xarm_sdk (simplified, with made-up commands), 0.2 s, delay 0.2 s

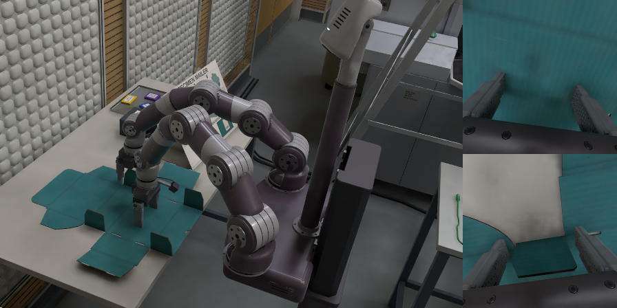R 567 -122 30, 0 0 -100, -100 0 0, 94. L 453 0 15, 0 0 -100, -1 100 0, 94. Base. Camera -132 1134 1125, 23 -80 -55, -93 -35 11
right.set_servo_cartesian([567.0, -121.9, 30.1, -179.9, 0.0, -90.0])
right.set_gripper_position(849)
left.set_servo_cartesian([452.7, -0.3, 14.8, -180.0, -0.1, -179.4])
left.set_gripper_position(847)
base.move(0.0, 0.0, 0.0)

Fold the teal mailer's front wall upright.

right.set_servo_cartesian([560.8, -120.2, 37.8, -179.9, 0.0, -90.0])
left.set_servo_cartesian([453.0, 0.3, 8.0, -179.9, -0.3, -179.4])
